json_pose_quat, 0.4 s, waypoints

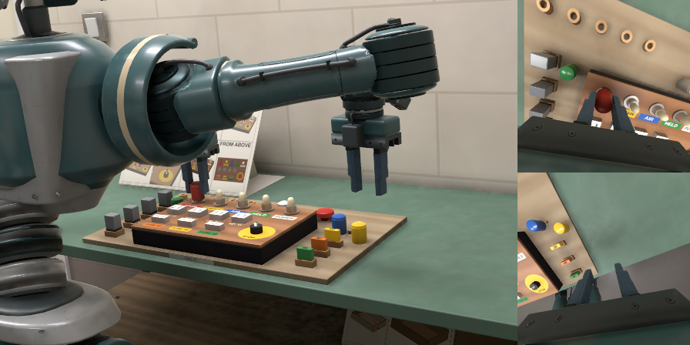R 384 -350 162, -1 -1 -100, -17 -99 1, 40. L 497 121 86, 0 -2 -100, 9 -100 2, 28. Base. Camera -730 -903 530, 79 55 -26, 55 -83 -9
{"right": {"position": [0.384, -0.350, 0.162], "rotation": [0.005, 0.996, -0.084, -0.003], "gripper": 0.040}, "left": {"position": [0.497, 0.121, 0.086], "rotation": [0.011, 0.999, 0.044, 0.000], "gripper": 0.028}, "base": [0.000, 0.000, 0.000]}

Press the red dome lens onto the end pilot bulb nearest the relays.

{"right": {"rotation": [0.003, 0.997, -0.078, -0.002]}, "left": {"position": [0.497, 0.120, 0.076], "rotation": [0.008, 0.999, 0.045, 0.000], "gripper": 0.020}}
